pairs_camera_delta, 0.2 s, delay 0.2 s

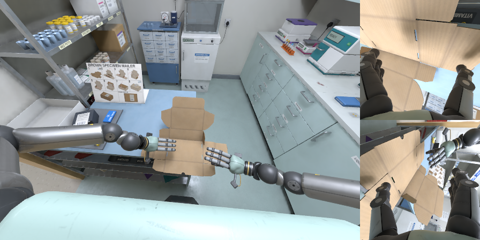R 159 197 604, -87 -9 49, -36 -57 -74, 126, tips 0 -76 145, 23 74 147, 0 74 147, -23 74 147. L -111 147 703, 40 25 88, -91 5 40, 126, tips 0 88 137, 23 -87 139, 0 -87 139, -23 -87 139. Base. Head 5 52. Camera 1549, 0 -62 -79

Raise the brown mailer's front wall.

R: position x=-8 y=+65 z=-36 rotation rx=-1.5 ry=+1.1 rz=+18.5 thumb thumb_x=+0 thumb_y=+0 thumb_z=+0 index index_x=+0 index_y=+0 index_z=+0 middle middle_x=+0 middle_y=+0 middle_z=+0 ring ring_x=+0 ring_y=+0 ring_z=+0 | L: position x=+6 y=-13 z=+42 rotation rx=-9.6 ry=-16.0 rz=+7.7 thumb thumb_x=+0 thumb_y=+0 thumb_z=+0 index index_x=+0 index_y=+1 index_z=+0 middle middle_x=+0 middle_y=+0 middle_z=+0 ring ring_x=+0 ring_y=+0 ring_z=+0 | head pan=-0.2 tilt=-0.1
